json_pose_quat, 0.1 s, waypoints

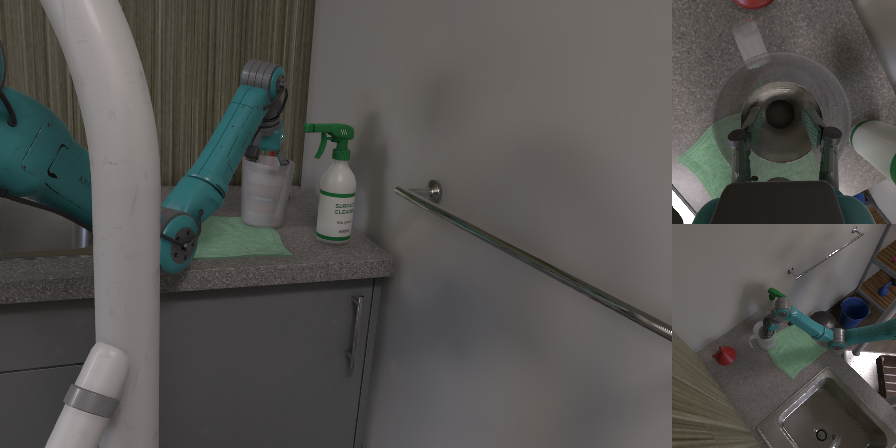R 1045 3 1022, 38 11 -92, 26 -97 0, 53. Camera -73 -598 1301, 90 34 -29, 38 -92 10
{"arm": {"position": [1.045, 0.003, 1.022], "rotation": [0.028, -0.971, -0.128, -0.201], "gripper": 0.053}}

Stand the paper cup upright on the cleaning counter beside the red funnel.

{"arm": {"position": [1.049, 0.005, 1.037], "rotation": [0.028, -0.970, -0.128, -0.205], "gripper": 0.054}}
